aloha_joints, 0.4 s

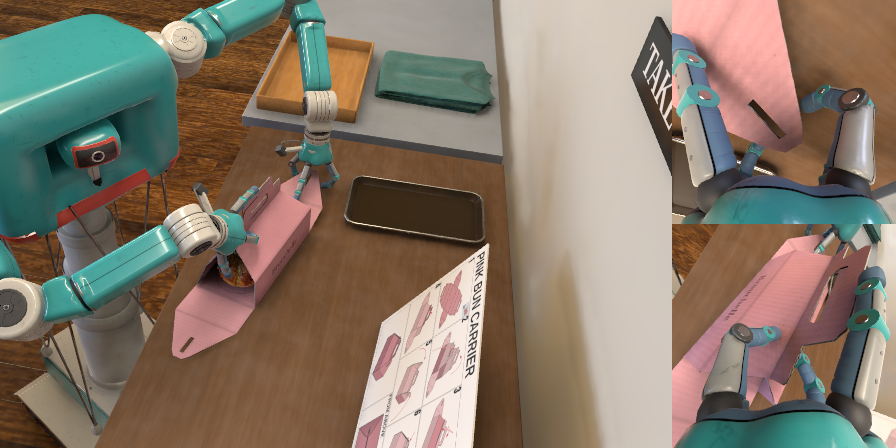R joints 61 17 -49 91 88 -67 53, 394 116 123, -21 74 -64, 96 28 1, 12, tips 0 -14 121, 88 0 115, 0 12 120, -87 0 116. L joints 58 103 -87 126 -94 52 -128, 298 445 11, 2 -7 -100, -96 -27 0, 47, tips 0 30 111, 95 0 110, 0 -30 111, -95 0 110. Torso joints 402. Base. Camera 1077 -527 975, -44 61 -66, 77 63 8
[1.009, 1.799, -1.523, 2.206, -1.648, 0.901, -2.226, 0.38, 0.000, 0.030, 0.111, 0.095, 0.000, 0.110, 0.000, -0.030, 0.111, -0.095, 0.000, 0.110, 1.065, 0.294, -0.860, 1.581, 1.530, -1.163, 0.923, 0.10, 0.000, -0.014, 0.121, 0.088, 0.000, 0.115, 0.000, 0.012, 0.120, -0.087, 0.000, 0.116, 0.402, 0.000, 0.000, 0.000]

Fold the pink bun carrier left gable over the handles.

[1.021, 1.804, -1.490, 2.227, -1.542, 0.848, -2.237, 0.38, 0.000, 0.030, 0.111, 0.096, 0.000, 0.109, 0.000, -0.030, 0.111, -0.097, 0.000, 0.108, 1.062, 0.292, -0.868, 1.573, 1.526, -1.165, 0.921, 0.00, 0.000, -0.013, 0.121, 0.088, 0.000, 0.115, 0.000, 0.009, 0.119, -0.087, 0.000, 0.116, 0.402, 0.000, 0.000, 0.000]
